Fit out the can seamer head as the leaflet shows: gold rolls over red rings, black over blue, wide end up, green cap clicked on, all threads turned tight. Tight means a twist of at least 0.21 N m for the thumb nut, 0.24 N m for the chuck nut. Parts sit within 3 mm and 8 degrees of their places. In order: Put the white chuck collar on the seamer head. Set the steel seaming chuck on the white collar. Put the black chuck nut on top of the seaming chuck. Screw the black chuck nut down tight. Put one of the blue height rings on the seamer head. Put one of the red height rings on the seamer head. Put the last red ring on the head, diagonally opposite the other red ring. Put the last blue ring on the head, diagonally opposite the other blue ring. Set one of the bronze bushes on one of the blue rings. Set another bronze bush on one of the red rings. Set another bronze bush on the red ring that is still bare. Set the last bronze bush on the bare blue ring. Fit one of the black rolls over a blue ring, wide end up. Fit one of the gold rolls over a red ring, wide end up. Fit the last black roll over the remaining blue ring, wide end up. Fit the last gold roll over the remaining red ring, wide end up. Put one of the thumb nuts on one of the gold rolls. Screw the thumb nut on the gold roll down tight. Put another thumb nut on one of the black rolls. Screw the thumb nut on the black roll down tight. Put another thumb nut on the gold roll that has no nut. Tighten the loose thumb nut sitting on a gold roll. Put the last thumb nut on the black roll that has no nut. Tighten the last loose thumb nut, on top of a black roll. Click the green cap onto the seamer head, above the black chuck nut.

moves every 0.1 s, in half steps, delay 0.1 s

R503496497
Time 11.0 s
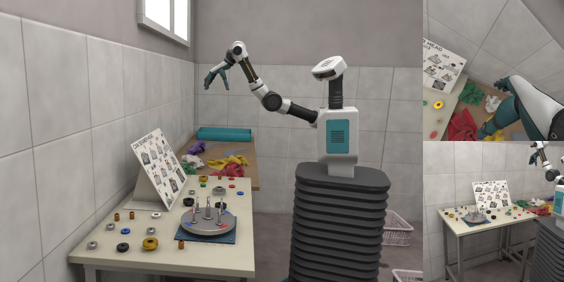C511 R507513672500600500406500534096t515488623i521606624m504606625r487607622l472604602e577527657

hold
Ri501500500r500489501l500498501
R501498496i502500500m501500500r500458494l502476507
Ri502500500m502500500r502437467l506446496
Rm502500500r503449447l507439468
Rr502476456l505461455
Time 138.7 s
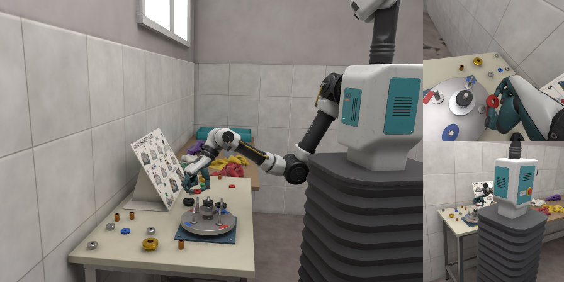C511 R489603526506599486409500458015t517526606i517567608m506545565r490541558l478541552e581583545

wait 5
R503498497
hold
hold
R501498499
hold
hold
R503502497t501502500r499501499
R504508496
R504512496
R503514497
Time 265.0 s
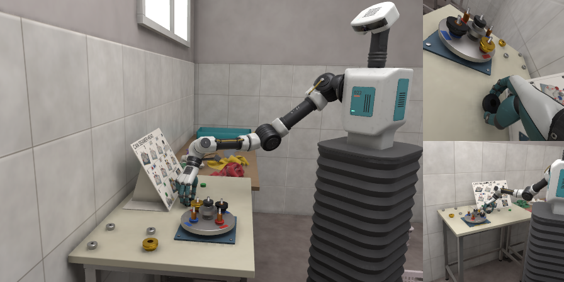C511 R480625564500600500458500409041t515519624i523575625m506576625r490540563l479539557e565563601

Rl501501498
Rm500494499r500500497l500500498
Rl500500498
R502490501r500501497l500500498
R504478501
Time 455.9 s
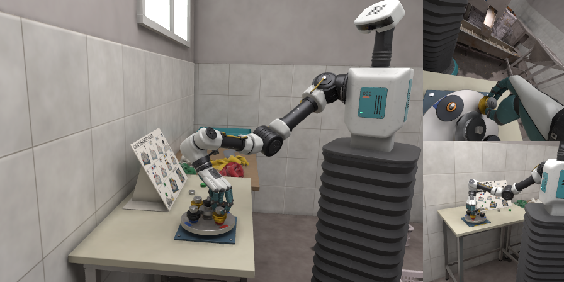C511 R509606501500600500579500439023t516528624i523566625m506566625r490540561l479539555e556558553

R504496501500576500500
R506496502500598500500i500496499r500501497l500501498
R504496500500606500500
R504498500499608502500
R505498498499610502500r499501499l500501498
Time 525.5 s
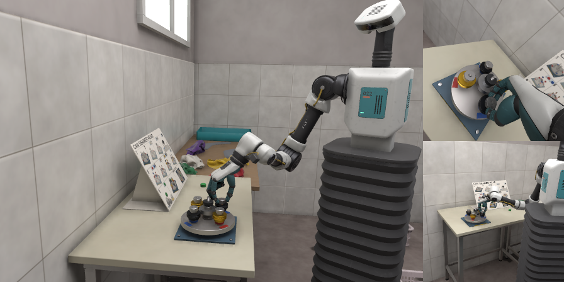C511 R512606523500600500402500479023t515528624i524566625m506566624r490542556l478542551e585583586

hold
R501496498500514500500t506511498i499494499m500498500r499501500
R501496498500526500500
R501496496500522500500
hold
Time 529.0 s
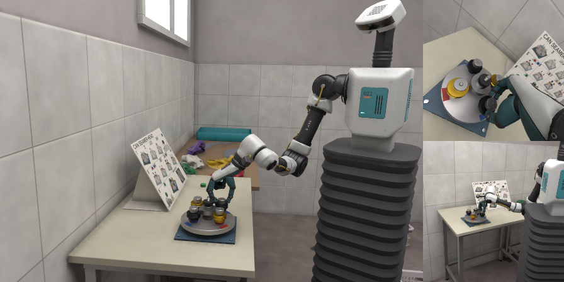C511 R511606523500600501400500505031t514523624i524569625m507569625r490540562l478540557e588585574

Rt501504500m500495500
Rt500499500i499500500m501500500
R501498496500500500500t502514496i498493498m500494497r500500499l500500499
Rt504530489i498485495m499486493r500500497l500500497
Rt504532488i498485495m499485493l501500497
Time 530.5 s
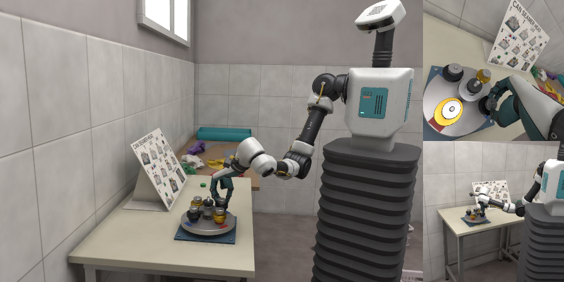C511 R511606522500600500426500568018t504530622i525562624m505564624r490541557l478540552e587582557

Rt521524492i497490497m500488495r500501499
Rt520524492r499502499l500501499
Ri497490497
hold
Rt510519494i498492497m500490496
Rt503507499i499497499m500497499
Rt500499500i500501500m500501500r500499500
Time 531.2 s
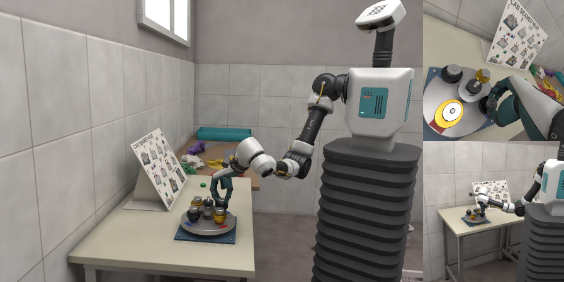C511 R511606522500600500426500568021t512528624i525563625m506565625r489543556l478542551e587582557

Rt500497500i500504500m500503500
Rt501496500i500506500m500505500
Rt503495500i500508500m500507500r500500503l500500503
Rt504496500i499505500m500504500r500499504l500499503
Rt503498500m501501500r500498507l501498506
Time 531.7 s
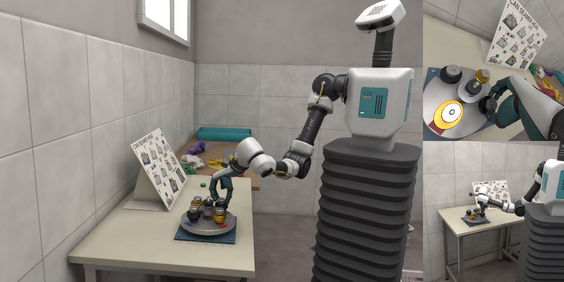C511 R511606522500600500427500568034t512522624i525571625m506572625r490542557l478542552e587582557

R503494499t502500501i499500501r500499504l501499503
R503486499r500500504
R502474501t500499500i500502500m500502500r500500502l500500502
R497464503t500499500i500502500r500500502
R488460508r500500502
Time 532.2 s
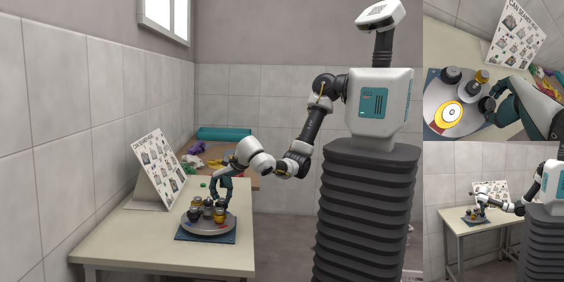C511 R511604522500600500427500568036t515521625i524572625m507572625r490541563l478540556e586582557

R469464524l501500501
R448472544501502498500
R434480564501506498500r500499501l501500501
R430486578500510500500l500499501
R436490586499514502500
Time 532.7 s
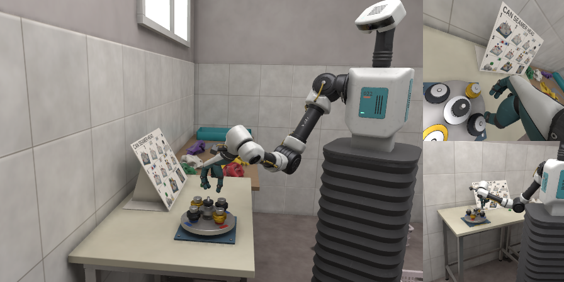C511 R499597532501600500429500570039t515520625i524574625m506574625r490540566l479540559e572576567

R444494592499518502500
R453498596500524500500
R461500598500528500500
R467502603502532501500
R473502606502536501500
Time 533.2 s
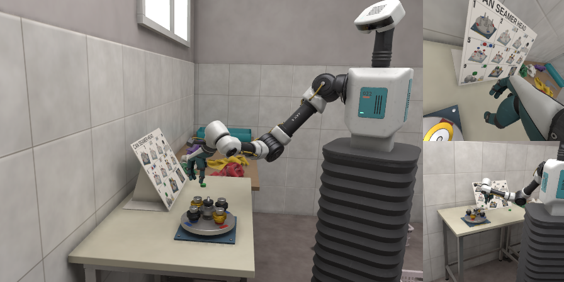C511 R486597557500600499444501583039t515520625i524574625m506574625r490540566l478539559e561567586

R481504607500540500500
R489506608500542500500
R498508609502546501500
R504510609502548501500
R512512606500550500500
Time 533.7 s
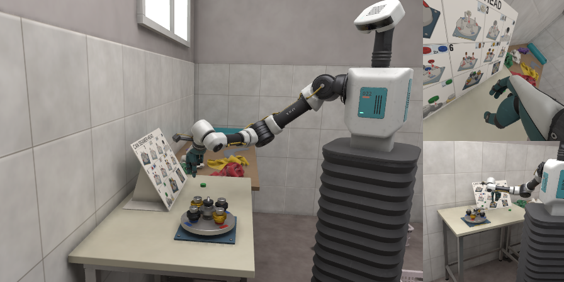C511 R482600584500600500478500598039t515520625i524574625m506574625r490540566l478539559e556555604

R520514607500552500500
R528516604500556500500
R533518601500558500500
R538524595501558498500
R542528583501554498500
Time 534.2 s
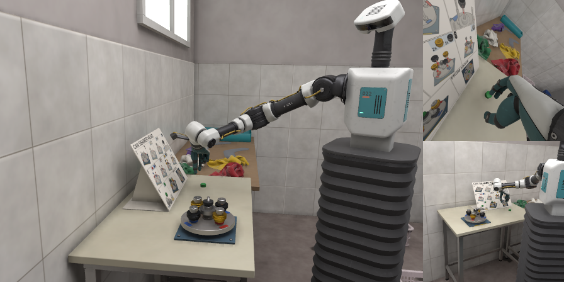C511 R487606611499600500526500597039t515520625i524574625m506574625r490540566l478539559e554539619

R537528558500540500500
R526524536500526500500
R516516515500512500500
R509508504
hold
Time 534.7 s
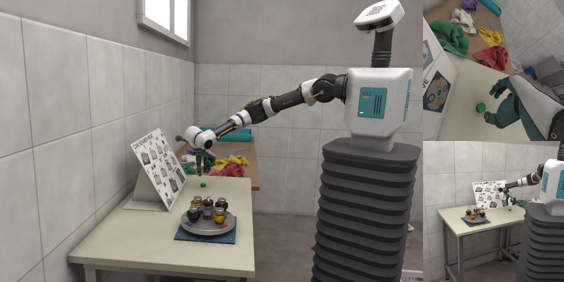C511 R493613622500600500550500587039t515520625i524574625m506574625r490540566l478539559e555538621

R503498497500500500500
hold
R504496500
hold
R504494500
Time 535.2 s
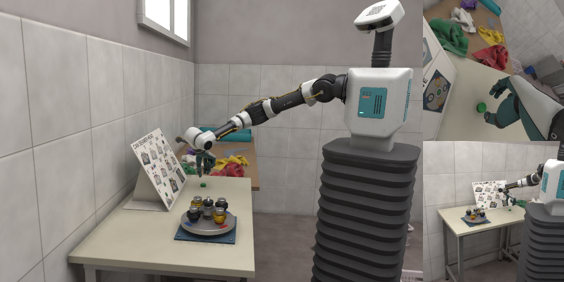C511 R493613622500600500550500587039t515520625i524574625m506574625r490540566l478539559e555539620

hold
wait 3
R507494499
hold
hold
hold
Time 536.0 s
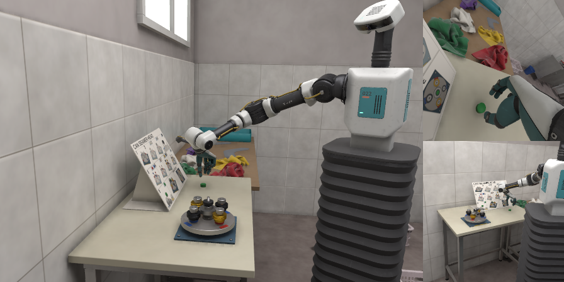C511 R493613622500600500550500587039t515520625i524574625m506574625r490540566l478539559e555537621

R503502499
R503514497501502498500
R506528496
R506536496
R503538497
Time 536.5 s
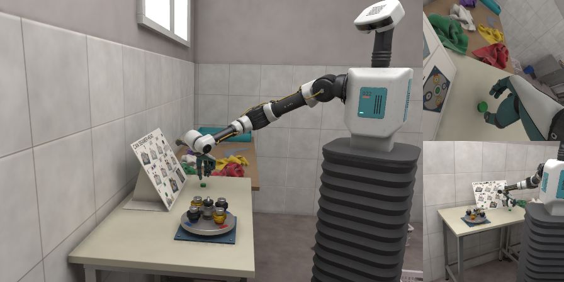C511 R493617622501600500551500586039t515520625i524574625m506574625r490540566l478539559e556544618

R503536497
R503528497
R504520500t500506500i500494500m500495500
R504512500t500513500i500488500m500489500
R504504500i500487500m500489501
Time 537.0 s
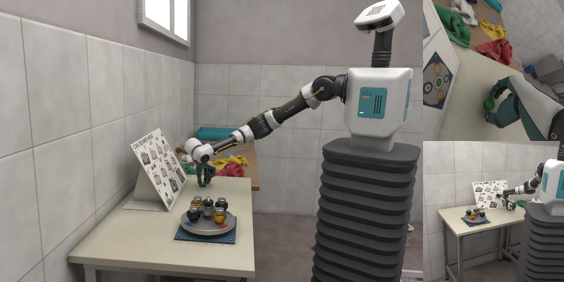C511 R493626622501600500551500586028t515525625i524568626m506569625r490540566l478539559e558554610

R503500497t500502499i500499499m500498500
Rt501504498i499498499m500501499r500500499l501500499
Rt502509497i499497498m500499498r500500497l501500497
Ri499495499
Rt501508498i499494499m500497499r500500497l501500497
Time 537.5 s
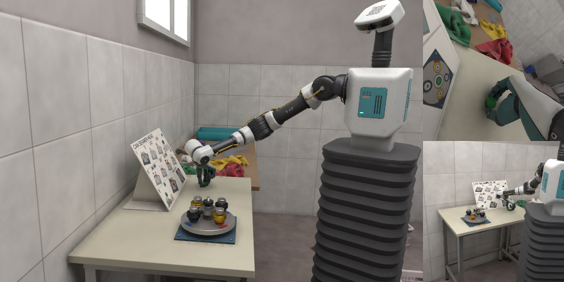C511 R493627622501600500551500586022t515529624i524566625m506566625r490540564l479539557e558554609

Rr500500497l501501498
Rm500497499l501501498
Rr500500497l500500498
Rl500500498
R503490499r500501497l500500498
R503478499
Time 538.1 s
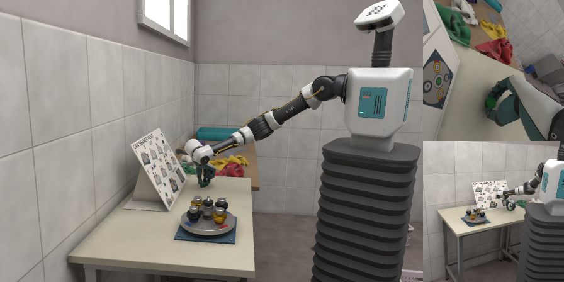C511 R493627622501600500551500586021t515529624i524566626m506565624r490540560l479540553e558554609

R501456496499496502500
R498430488499490502500r500501498l500501499
R495416470500476500500
R489414446501460498500
R487424426501448498500r500501499l500501499
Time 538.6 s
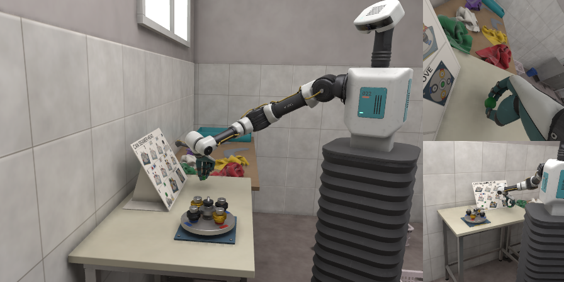C511 R492615619500600500544500590021t515529624i524566626m506565624r490541557l478541552e557543619

R486436411500440500500
R490448401500436500500
R491458398500438500500r499501499
R494466396498442499500
R497472395498444499500
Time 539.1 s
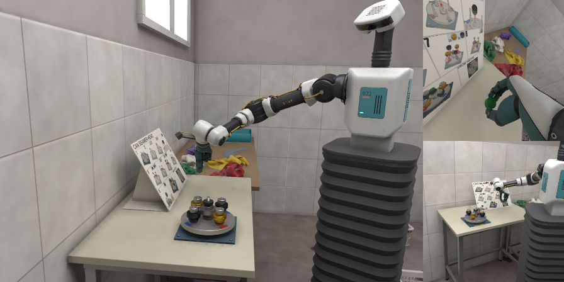C511 R488600595500600501489499599021t515529624i524566626m506565624r490542556l478542551e556542618

R500474392500444500500
R502478391500448500500
R507480391500452500500
R509482390499454502500
R511486390499456502500
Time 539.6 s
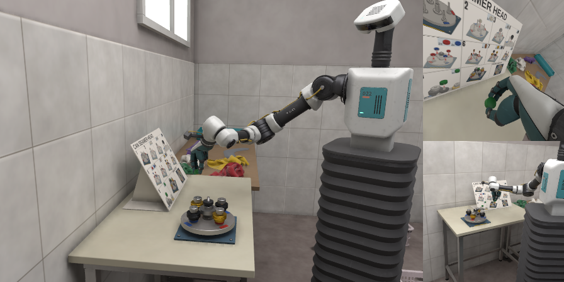C511 R488594570501600500449500586021t515529624i524566626m506565624r490543556l478542551e559560603

R514488389499460502500
R518488391500464500500
R520488392500466500500
R521488392500470500500
R525492394499474502500t500504500i500495499m500498500
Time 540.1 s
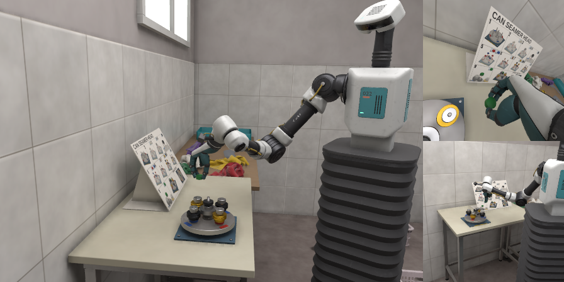C511 R492591543500600500423500564021t515529624i524566626m506565624r490543556l478542551e566572577

R528494397499480502500r500500501l500500501
R531498400500486500500t500505499
R529500417500492500500t501507498m500499499
R524504441t501509498i499495499m500497499
R514506469
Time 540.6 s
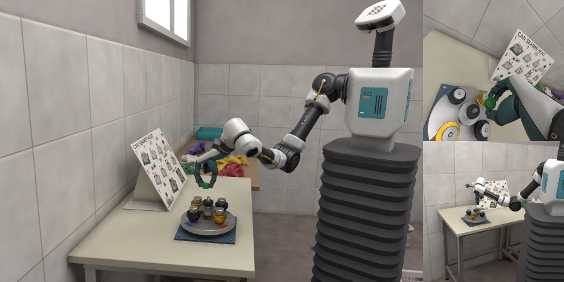C511 R498591517500600501414500551022t514528624i524565626m506565625r490542557l478542552e575575553

R510506487
R504502495t501507498l501500500
hold
hold
hold
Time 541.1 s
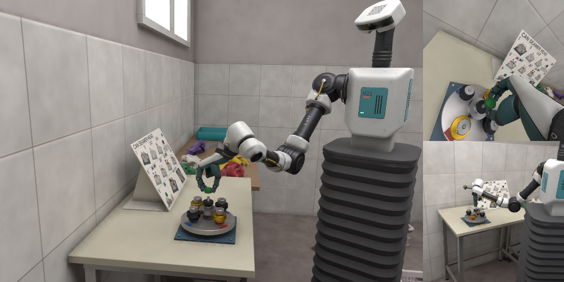C511 R500593513500600501414500551021t514528624i524565626m507565625r490542557l478542552e577575549

hold
R504496501
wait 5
R502496501
hold
R502498501
hold
hold
